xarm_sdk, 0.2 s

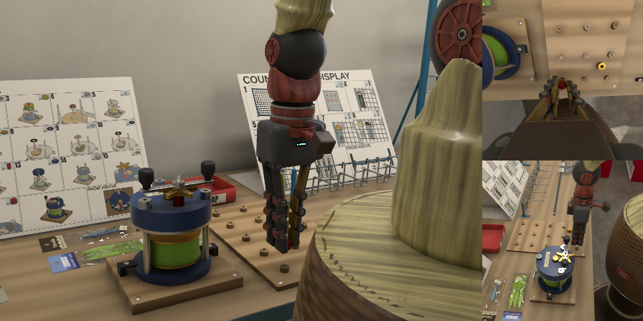R 273 -194 70, 0 0 -100, -64 -77 0, 17. Camera 84 472 385, 36 -89 -28, -93 -38 2
arm.set_servo_cartesian([273.0, -194.0, 69.9, -179.8, -0.1, -39.9])
arm.set_gripper_position(108)

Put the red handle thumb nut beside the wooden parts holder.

arm.set_servo_cartesian([270.9, -191.5, 50.5, -179.8, 0.0, -39.9])
arm.set_gripper_position(64)
